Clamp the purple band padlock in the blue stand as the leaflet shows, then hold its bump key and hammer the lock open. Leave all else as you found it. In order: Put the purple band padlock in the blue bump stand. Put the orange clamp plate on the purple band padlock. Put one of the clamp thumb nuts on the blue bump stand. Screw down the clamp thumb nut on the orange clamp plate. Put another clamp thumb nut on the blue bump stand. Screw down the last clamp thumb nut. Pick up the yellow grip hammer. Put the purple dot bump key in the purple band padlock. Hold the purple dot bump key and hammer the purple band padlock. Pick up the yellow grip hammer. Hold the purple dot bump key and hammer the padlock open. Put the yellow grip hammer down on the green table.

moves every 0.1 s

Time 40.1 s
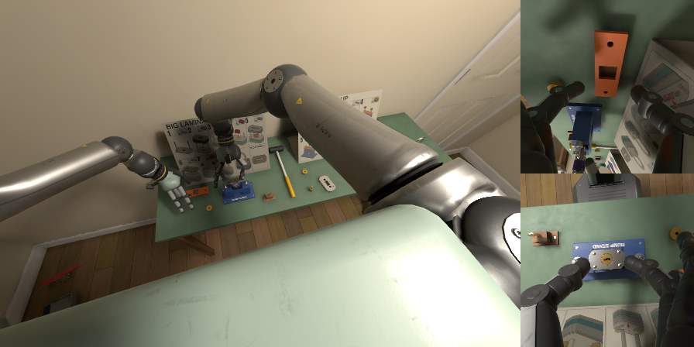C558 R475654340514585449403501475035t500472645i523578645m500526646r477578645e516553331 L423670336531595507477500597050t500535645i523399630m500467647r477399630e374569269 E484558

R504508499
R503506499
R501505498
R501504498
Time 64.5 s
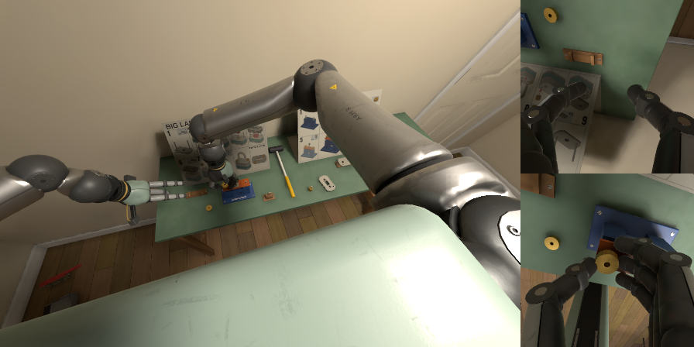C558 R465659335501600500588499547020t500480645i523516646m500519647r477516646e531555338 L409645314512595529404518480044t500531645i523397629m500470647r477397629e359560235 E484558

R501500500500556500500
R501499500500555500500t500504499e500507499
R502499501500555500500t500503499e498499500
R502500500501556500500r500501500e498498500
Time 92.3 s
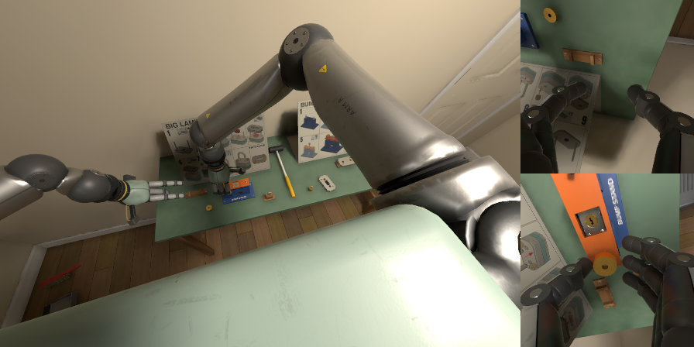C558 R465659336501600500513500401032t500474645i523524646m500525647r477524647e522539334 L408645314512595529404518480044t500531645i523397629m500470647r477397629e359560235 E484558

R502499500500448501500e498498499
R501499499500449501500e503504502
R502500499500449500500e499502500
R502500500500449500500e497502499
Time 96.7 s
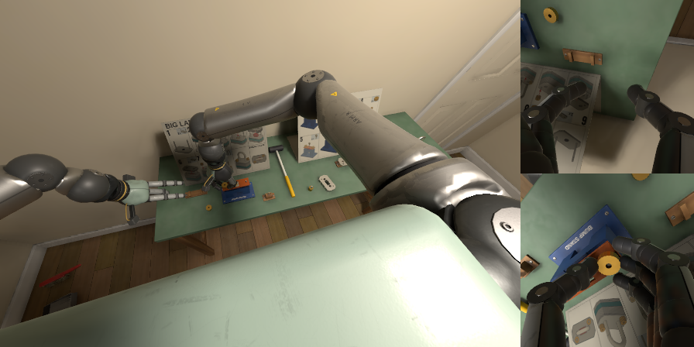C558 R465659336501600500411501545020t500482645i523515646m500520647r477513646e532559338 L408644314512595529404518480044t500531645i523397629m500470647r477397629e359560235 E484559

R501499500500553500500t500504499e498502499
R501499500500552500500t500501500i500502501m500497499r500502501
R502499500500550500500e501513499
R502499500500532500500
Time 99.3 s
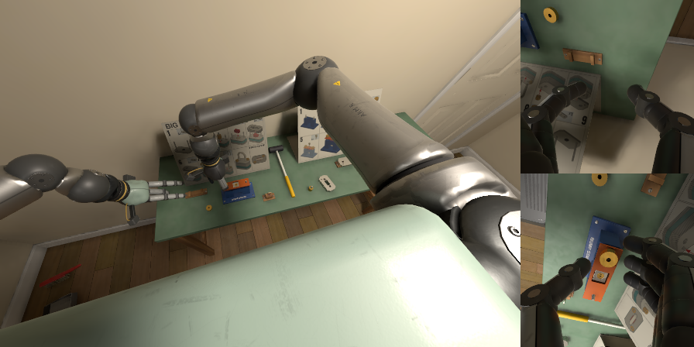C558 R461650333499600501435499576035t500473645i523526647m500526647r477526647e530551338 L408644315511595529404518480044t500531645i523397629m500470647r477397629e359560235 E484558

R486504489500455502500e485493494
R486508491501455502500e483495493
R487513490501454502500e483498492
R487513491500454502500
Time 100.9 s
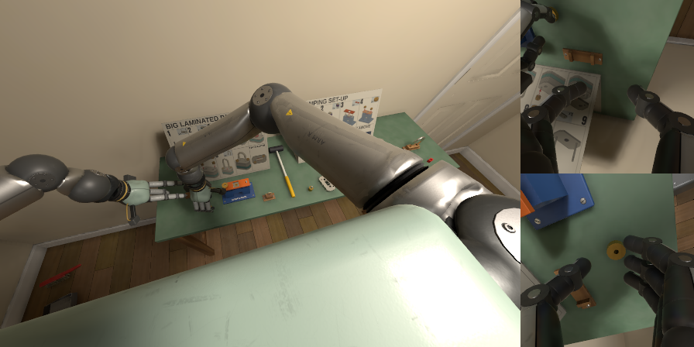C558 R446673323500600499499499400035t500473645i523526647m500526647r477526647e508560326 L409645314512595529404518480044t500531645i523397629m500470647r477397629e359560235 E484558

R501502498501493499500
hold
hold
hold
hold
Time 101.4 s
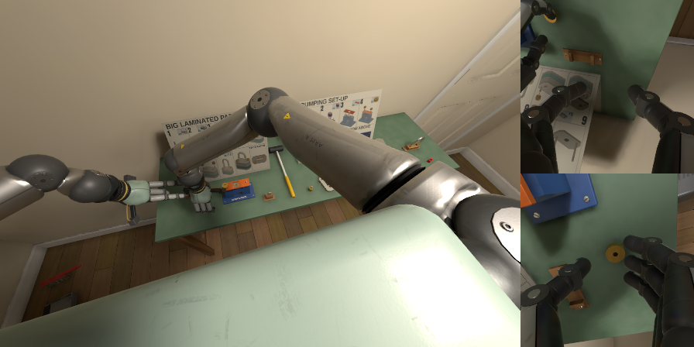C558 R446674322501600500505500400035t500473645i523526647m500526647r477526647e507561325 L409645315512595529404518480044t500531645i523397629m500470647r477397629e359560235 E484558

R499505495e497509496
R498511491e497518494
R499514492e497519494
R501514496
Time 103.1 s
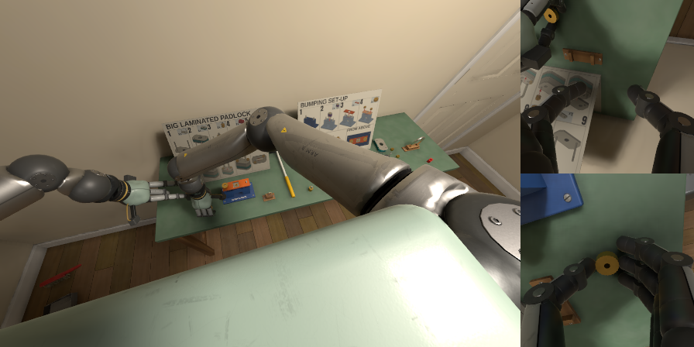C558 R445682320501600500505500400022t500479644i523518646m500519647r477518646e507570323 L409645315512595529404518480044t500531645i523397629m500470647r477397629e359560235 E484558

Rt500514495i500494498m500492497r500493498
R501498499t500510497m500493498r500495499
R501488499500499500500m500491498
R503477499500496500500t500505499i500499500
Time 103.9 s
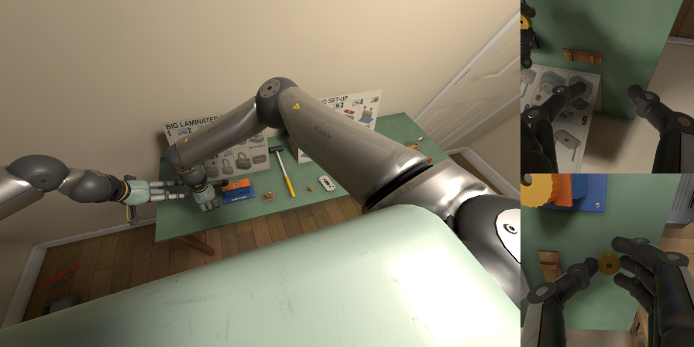C558 R451668321501600499547499412020t500482645i523514645m500520647r477514645e512557329 L409645315512595529404518480044t500531645i523397629m500470647r477397629e359560235 E484558

R523475503499457499500t500501500i500502501m500495499r500502501
R524475503498456499500t500500499i500502501r500502501
R524475504498455500500m500496499e512464505
R523477505499456500500t500500499i500502500
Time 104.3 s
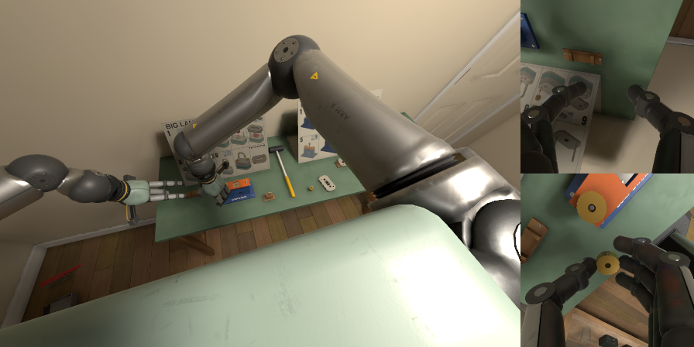C558 R461657323503600499591497459021t500480644i523516646m500519647r477516646e518542332 L409645314512595529404518480044t500531645i523397629m500470647r477397629e359560235 E484558

R523479507499456500500m500497499r500501500
R523481509499455500500t500502500m500496499
R523486512499456501500t500504500i500499500m500495499r500499500
R524488514499455501500t500505499i500498500e517481503
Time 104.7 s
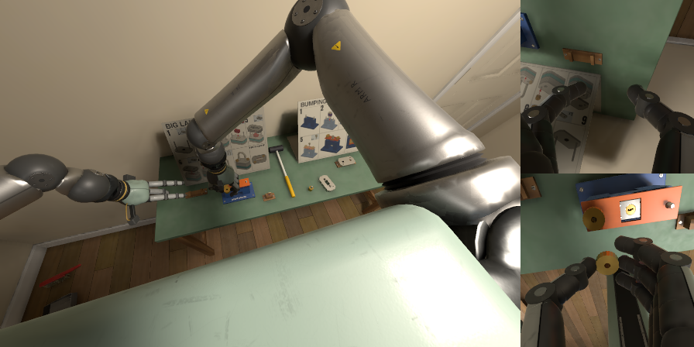C558 R470650327503600500597497525021t500480645i523516646m500519647r477516646e524529333 L408645315512595529404518480044t500531645i523397629m500470647r477397629e359560235 E484558

R523491516499455501500m500495498r500499499e519488505
R522493517499455501500e522496507
R522496517499457501500t500503500m500495499e522500507
R521498516499459501500t500502500m500496499r500501501e520501506
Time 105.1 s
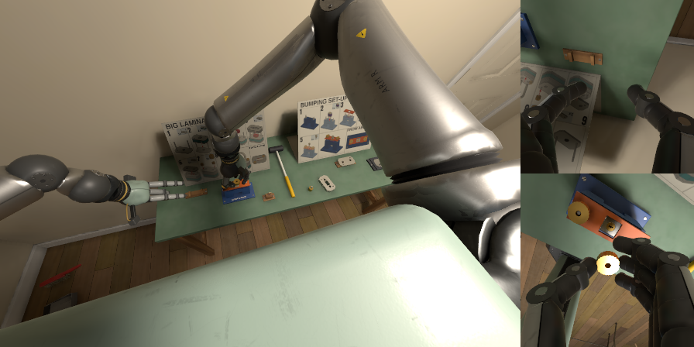C558 R479648335502600500561499580021t500481645i523515646m500519647r477515646e533526336 L408645314512595529404518480044t500531645i523397629m500470647r477397629e359560235 E484558

R519500515500462501500t500501500i500501500e516498504
R516502513500467502500e510495501
R513505510500473501500e504497500
R510510507500479501500m500497499
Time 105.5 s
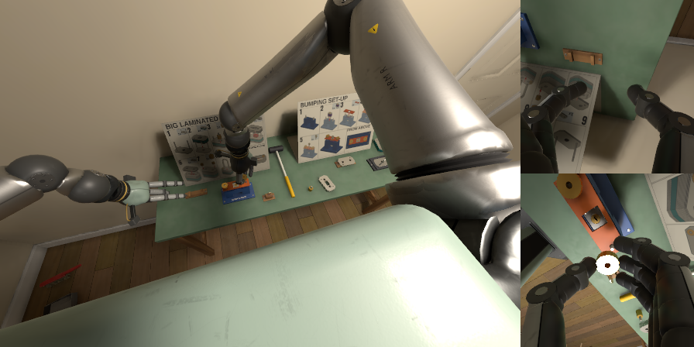C558 R485650340501600500519500598021t500480645i523516646m500519647r477516647e538524337 L408645314512595529404518480044t500531645i523397629m500470647r477397629e359560235 E484558

R506514504500488501500
R503515501
R501509499t500501499i500501500
hold
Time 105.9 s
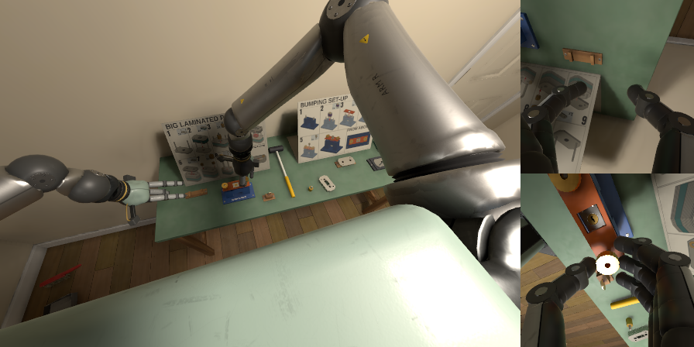C558 R486655341501600500512500599021t500480645i523516646m500519647r477516647e538528337 L408645314512595529404518480044t500531645i523397629m500470647r477397629e359560235 E484558

hold
Rt500501500
Rt500502500i500499500m500496499
R502502500t500503500
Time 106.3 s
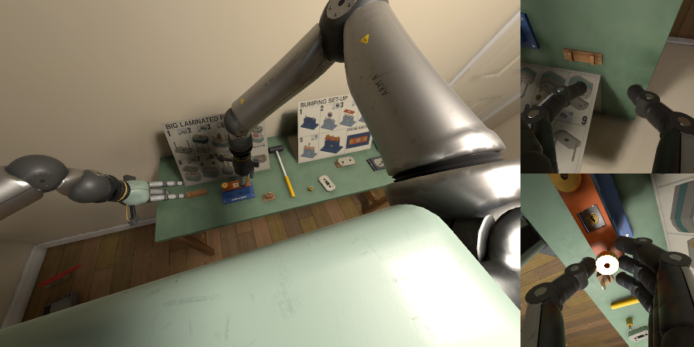C558 R486655341500600500512500599021t500479645i523516646m500519647r477516647e538528337 L408645314512595529404518480044t500531645i523397629m500470647r477397629e359560235 E484558

R502504501t500503499
R502504500m500497499
R501502499t500502499
R501502499i500501500
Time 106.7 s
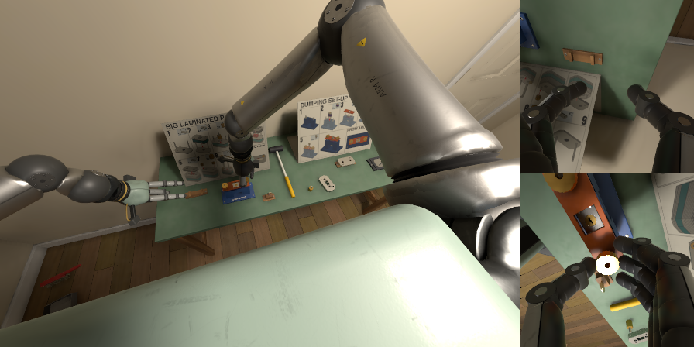C558 R486657342500600500512500599021t500480645i523516646m500519647r477516647e538529338 L408645314512595529404518480044t500531645i523397629m500470647r477397629e359560235 E484558

R501503499
R502503499t500501500
R502503499m500497499
R502502499
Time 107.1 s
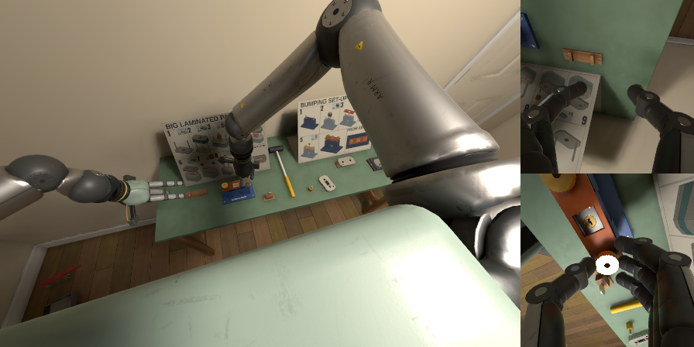C558 R486658342500600500512500599021t500479645i523517646m500519647r477516647e537530338 L408645314512595529404518480044t500531645i523397629m500470647r477397629e359560235 E484558

R501501499
hold
hold
R501500499500523500500e510513505
R502499500500546500500e519523508
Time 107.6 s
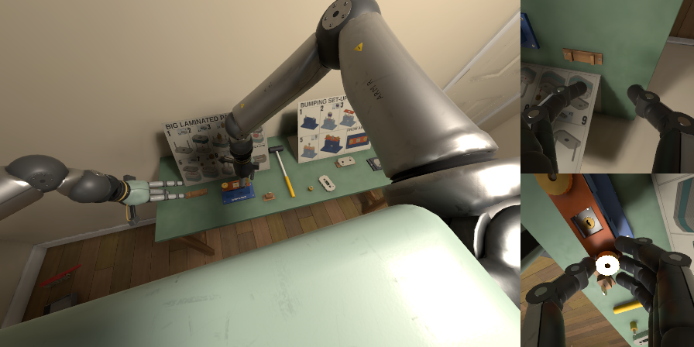C558 R486659342500600500525500597021t500480645i523517646m500519647r477516647e539532339 L408645314512595529404518480044t500531645i523397629m500470647r477397629e359560235 E484558

R503499500500555500500
R502499500500555499500
R501499500500556499500m500498500
R501499500501555500500r500501500
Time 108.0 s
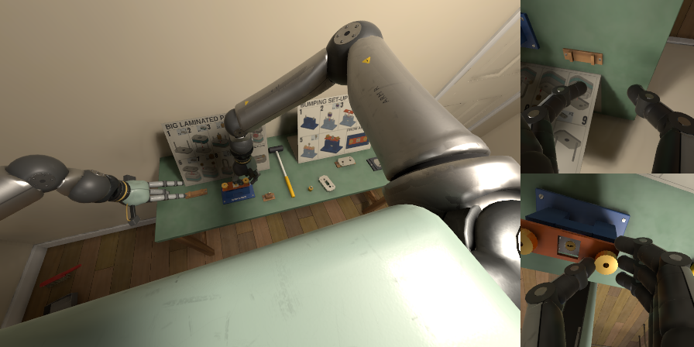C558 R486659341501600499588500547022t500478646i523517646m500518647r477516647e545541341 L408645314512595529404518480044t500531645i523397629m500470647r477397629e359560235 E484558

R502499500501555500500
R502500500500555500500
R502500500500555500500
R502499499500555499500e504513500
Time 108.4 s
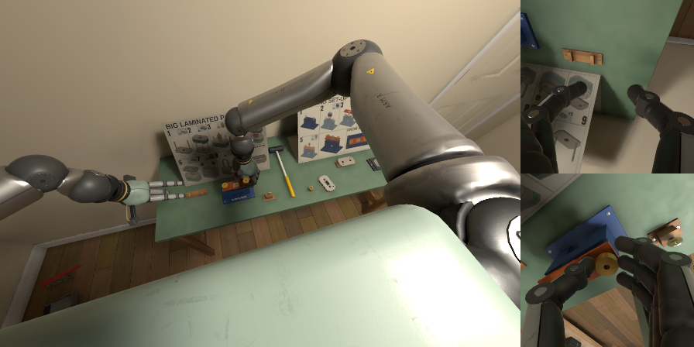C558 R487659342500600500594500467022t500479646i523517646m500519647r477517647e550548342 L408645314512595529404518480044t500531645i523397629m500470647r477397629e359560235 E484558

R501499498500556499500
R501500499500555500500
R502500499500555500500e503509500
R501499499500556500500
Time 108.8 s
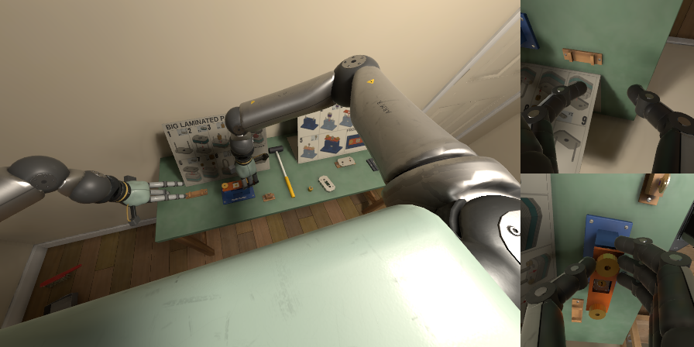C558 R487659342501600500538500408022t500479645i523517646m500519647r477517647e552553342 L408645314512595529404518480044t500531645i523397629m500470647r477397629e359560235 E484558

R500499499500555500500
R500500499500555500500e503513499
R501500499500555500500
R501499500500555500500e501507499
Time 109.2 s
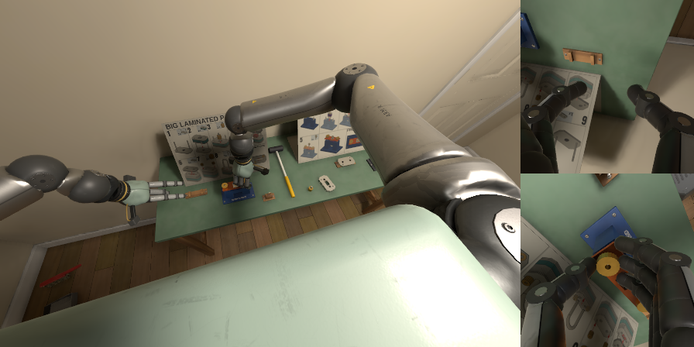C558 R487659341500600500459500409022t500479645i523517646m500520648r477517647e554558341 L408645314512595529404518480044t500531645i523397629m500470647r477397629e359560235 E484558

R501499500500556499500e497497500
R501499500501556499500e497498500
R500499500501556500500e499499500
R501499500500556500500e500500500
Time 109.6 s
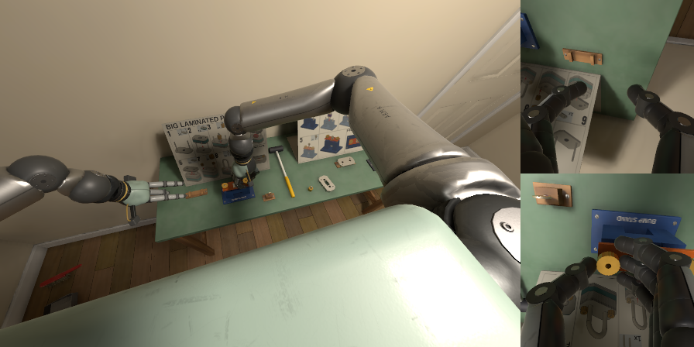C558 R486659341501600500405501470023t500479645i523517646m500520648r477517647e554558342 L408645315512595529404518480044t500531645i523397629m500470647r477397629e359560235 E484558

R502500500500556500500e499501500
R502500499500554500500e498500500
R501499499500555500500e499500500
R501499499500555500500e499500500
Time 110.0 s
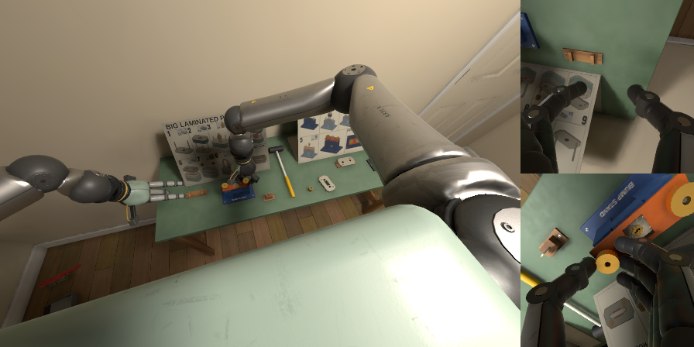C558 R486659341501600500414501551022t500480645i523517646m500520648r477517647e553558341 L408645314512595529404518480044t500531645i523397629m500470647r477397629e359560235 E484558

R501499499500555500500e499501500
R501499499500552500500
R501500499500532500500m500497499
R501500499500512500500
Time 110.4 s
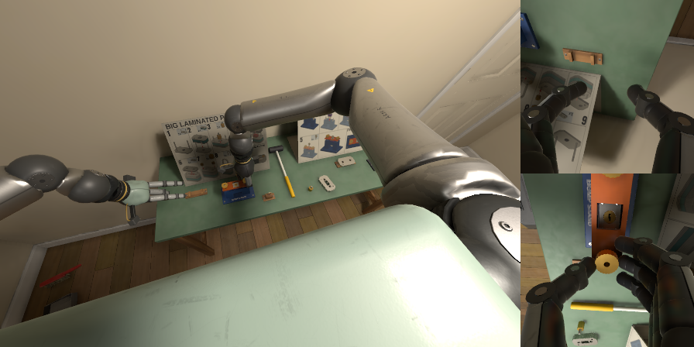C558 R486659341501600500466501594022t500479645i523517646m500519648r477517647e554560341 L408645314512595529404518480044t500531645i523397629m500470647r477397629e359560235 E484558

R501499499
hold
Rm500498499
R501500500500494500500t500501500m500499500
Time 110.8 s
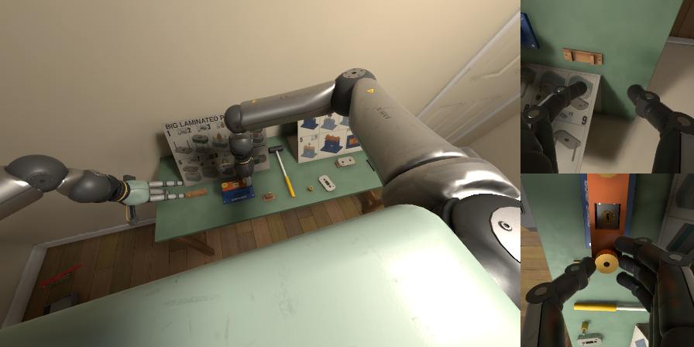C558 R486659341501600500466501594022t500479645i523517646m500519647r477517647e554560341 L408645314512595529404518480044t500531645i523397629m500470647r477397629e359560235 E484558

R501499500500486500500t500499500m500501500
R501499499500470501500i500501500r500501500e497491501
R501499499500454501500t500499500i500502500m500501500r500502500
R502499499501447500500t500498500i500502500m500502500r500502500
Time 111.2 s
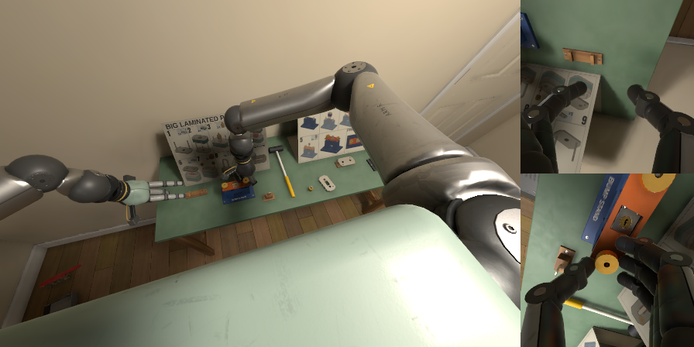C558 R486659341501600500423501564024t500478646i523518646m500520648r477518647e553557341 L408645314512595529404518480044t500531645i523397629m500470647r477397629e359560235 E484558

R502499499500447500500t500496500i500504500m500504500r500504500e493486501
R501499499500447500500t500495499i500505500m500505499r500506500
R501499499500446501500t500497499m500503499
R501499499500446501500i500503500r500503500e494486500
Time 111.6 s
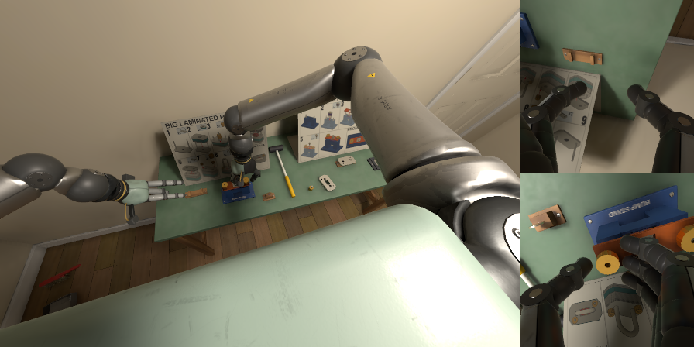C558 R487658341500600500401500487033t500474645i523523646m500524647r477524647e551550342 L408644314512595529404518480044t500531645i523397629m500470647r477397629e359560235 E484558

R502500499500446500500
R501499499500447500500
R501499499500445500500t500501500m500499500e491485499
R501499499500445500500
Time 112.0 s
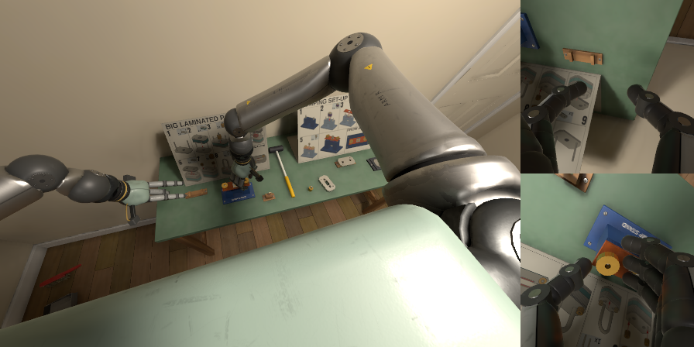C558 R487659341501600500441501419032t500474645i523524646m500524647r477524647e548545341 L408645314512595529404518480044t500531645i523397629m500470647r477397629e359560235 E484558

R501500499500447500500
R502500499499447501500e489485497
R502499500500445501500e490486497
R501498499500446501500e497495499
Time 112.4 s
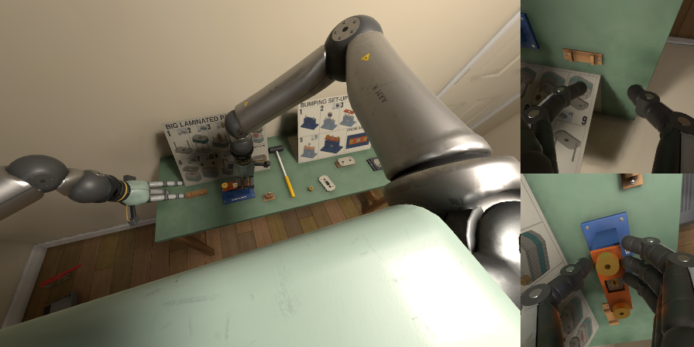C558 R487659341500600500519500402031t500475645i523524646m500524647r477524647e544538340 L408645314512595529404518480044t500531645i523397629m500470647r477397629e359560235 E484558

R501499499500446500500e499502500
R502499500500446500500e499501500
R501499499500446501500e502504501
R501499499500445501500e499502500
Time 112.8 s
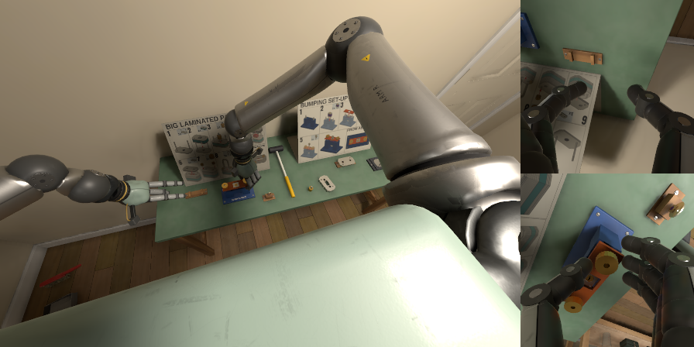C558 R486659341500600500584500446031t500475645i523524646m500524647r477524647e544539340 L408645314512595529404518480044t500531645i523397629m500470647r477397629e359560235 E484558

R502500499500446500500e498502500
R502500499500446500500
R501499500500445501500e500499500
R501499500500446501500e503505501
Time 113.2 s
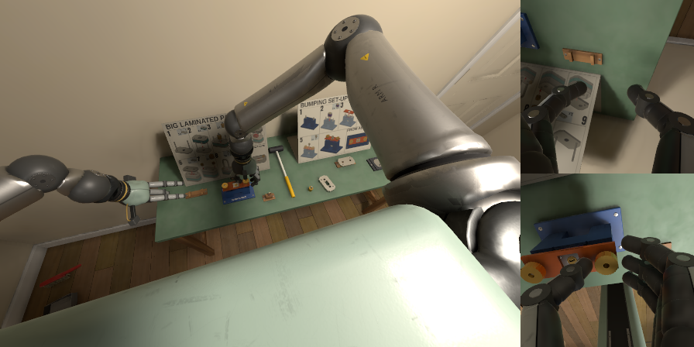C558 R487659342501600500597499524031t500475645i523524646m500524647r477524647e543538340 L408645314512595529404518480044t500531645i523397629m500470647r477397629e359560235 E484558

R502500499500446501500
R501499499500446501500e499501500
R501499499500446500500
R501500499500445500500
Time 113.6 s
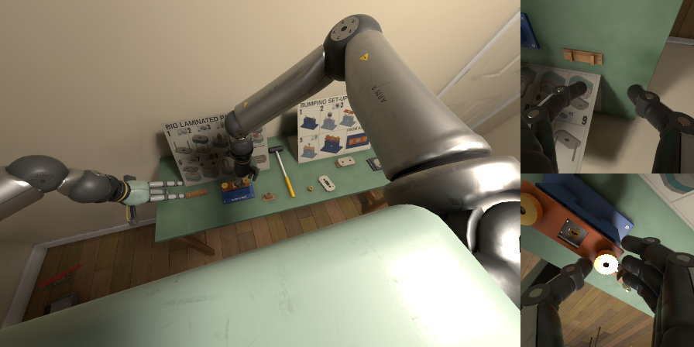C558 R487659342501600500548500588031t500475645i523524646m500524647r477524647e543538340 L408645314512595529404518480044t500531645i523397629m500470647r477397629e358560235 E484558

R500499499500450501500
R501499499500469501500
R502499500500488500500
R502499499500498500500
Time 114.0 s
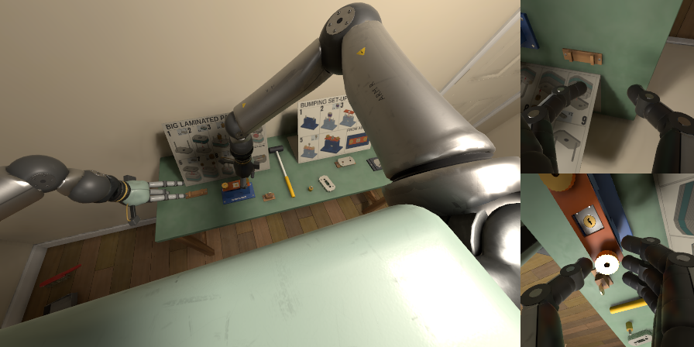C558 R487659342501600500512500599031t500475645i523524646m500524647r477524647e540534339 L408645314512595529404518480044t500531645i523397629m500470647r477397629e359560235 E484558

hold
Rt500501500i500499500m500498500r500498500
Rt500505500i500496500m500495500r500495500
Rm500495500r500495500
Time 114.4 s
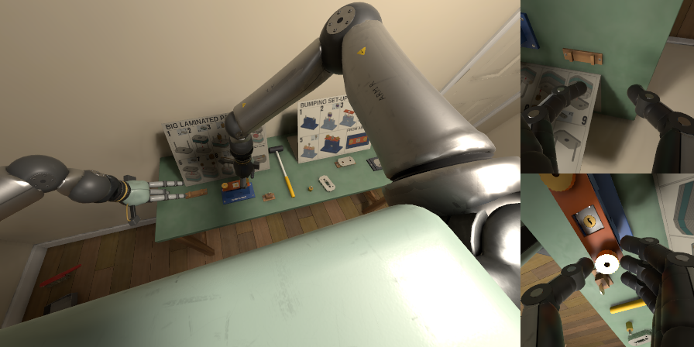C558 R487659341501600500512500599026t500477645i523522646m500521647r477521647e540534339 L408645314512595529404518480044t500531645i523397629m500470647r477397629e359560235 E484558

Rt500505500i500496500m500496500r500495500
Rt500502500i500499500m500499500r500498500
Rt500506498i500497499m500496499r500496499
R502500500500504500500t500510496i500495499m500494498r500495498
